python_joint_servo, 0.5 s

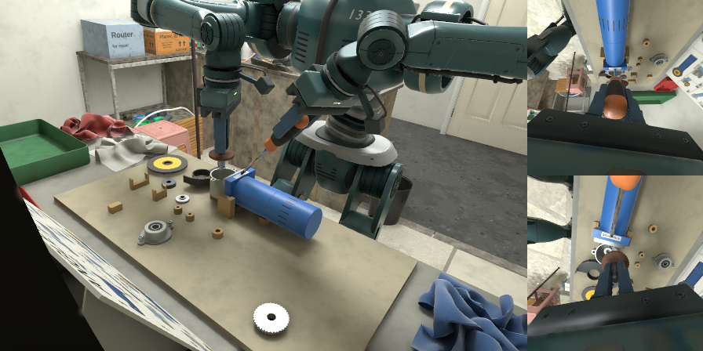R joints 96 25 -95 106 -85 86 -38, 405 -51 151, -1 0 -100, 88 47 0, 11. L joints 102 57 -97 121 -64 55 134, 385 87 219, 1 -62 -78, 97 -19 16, 29. Torso joints 422. Base. Camera 875 405 438, -71 -52 -47, -62 78 7
right.servo_j([1.682, 0.441, -1.660, 1.853, -1.479, 1.503, -0.660])
right.gripper.move(0.011)
left.servo_j([1.784, 0.990, -1.697, 2.113, -1.115, 0.960, 2.335])
left.gripper.move(0.029)
torso.move(0.422)
base.move(0.000, 0.000, 0.000)

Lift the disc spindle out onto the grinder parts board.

right.servo_j([1.624, 0.248, -1.686, 1.484, -1.511, 1.475, -0.507])
right.gripper.move(0.000)
left.servo_j([1.787, 0.984, -1.701, 2.113, -1.123, 0.964, 2.344])
left.gripper.move(0.000)
